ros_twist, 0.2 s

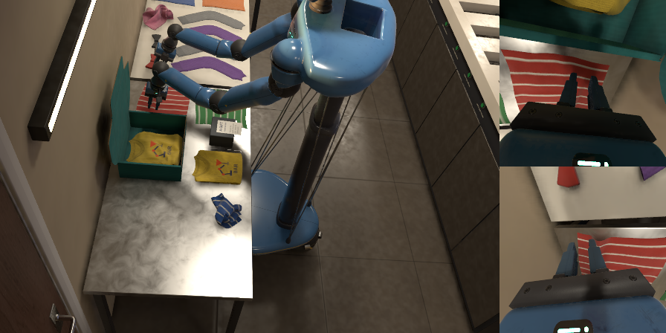R 715 -220 102, 35 16 -92, -89 -25 -38, 24. L 647 23 87, 17 4 -98, 96 24 18, 24. Base. Camera 53 1448 1653, 4 -62 -79, -96 -23 13

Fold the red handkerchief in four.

right_twist: {linear: {x: -0.072, y: 0.036, z: -0.020}, angular: {x: -0.25, y: 0.49, z: -0.09}}
right_gripper: {position: 0.024}
left_twist: {linear: {x: -0.049, y: -0.012, z: -0.014}, angular: {x: -0.04, y: 0.24, z: -0.04}}
left_gripper: {position: 0.024}
cmd_vel: {linear: {x: 0.000, y: 0.000}, angular: {z: 0.00}}
